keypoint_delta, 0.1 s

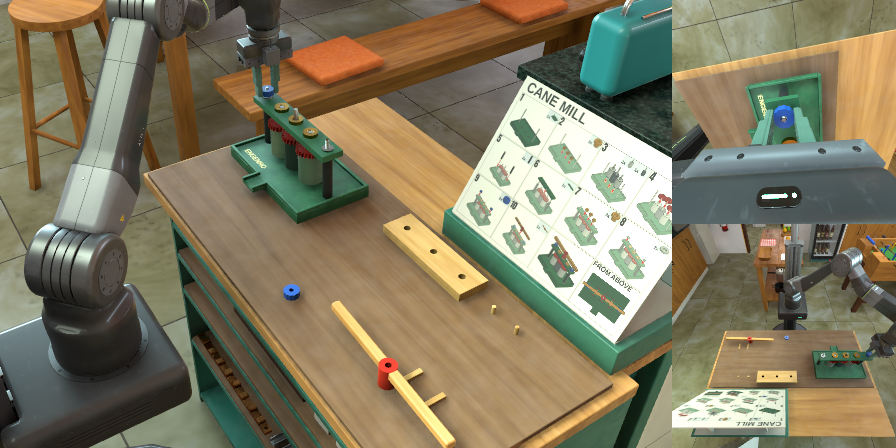R -148 847 1519, 0 100 0, 88 0 47, 27. Base. Camera 1019, 0 63 78, 100 -1 0

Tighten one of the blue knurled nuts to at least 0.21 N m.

R500499501522500520479500477 B500500500
